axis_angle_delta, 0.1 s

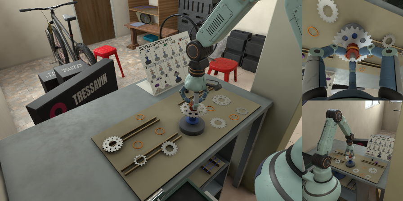R 432 4 965, 0 0 -100, 23 97 0, 34, tips 0 -26 133, 22 13 132, -21 12 132. Base. Camera -4 570 1490, 65 -50 -58, -63 -77 -4

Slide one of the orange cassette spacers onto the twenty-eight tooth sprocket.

position: 0.0 0.0 -0.6; gripper: 2.0; thumb: 0.0 0.8 -0.4; index: -1.0 -0.7 -0.6; middle: 1.0 -0.6 -0.6
